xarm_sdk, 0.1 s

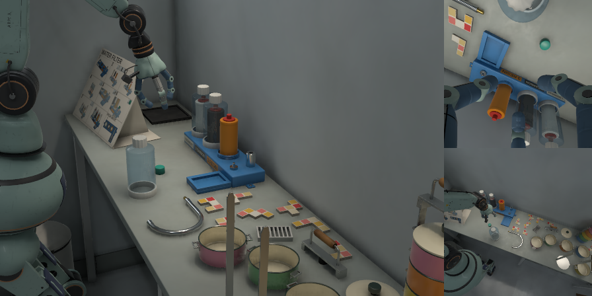R 372 -63 261, 28 -2 -96, 4 100 -1, 55, tips 0 -36 147, 31 17 146, -31 18 147. Base. Camera -88 -1579 777, 37 85 -39, 92 -39 1
arm.set_servo_cartesian([371.9, -63.2, 260.8, -179.5, 16.3, 177.8])
arm.set_gripper_position(331)
arm.move_thumb(0.0, -35.9, 146.8)
arm.move_index(31.0, 17.3, 146.3)
arm.move_middle(-30.7, 18.4, 146.8)
base.move(0.0, 0.0, 0.0)

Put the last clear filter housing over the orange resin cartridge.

arm.set_servo_cartesian([341.0, -80.9, 251.5, -178.2, 11.1, 186.1])
arm.move_thumb(0.0, -35.8, 146.8)
arm.move_index(31.6, 17.7, 146.7)
arm.move_middle(-30.0, 18.9, 146.6)
